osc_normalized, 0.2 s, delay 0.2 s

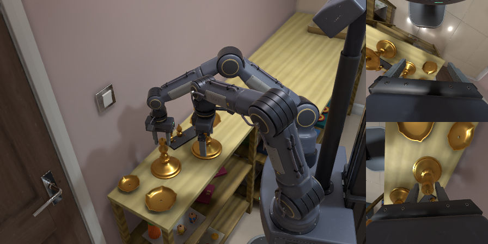R 599 -118 937, 0 0 -100, 100 4 0, 42. L 375 25 1101, 0 0 -100, 0 100 0, 110. Base. Camera 157 971 1970, 24 -74 -62, -97 -24 -7

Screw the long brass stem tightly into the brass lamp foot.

[0.002, 0.002, -0.003, 0.001, -0.001, 0.630, 0.24, 0.000, 0.000, 0.000, 0.000, 0.000, 0.000, -1.00, 0.000, 0.000, 0.000]
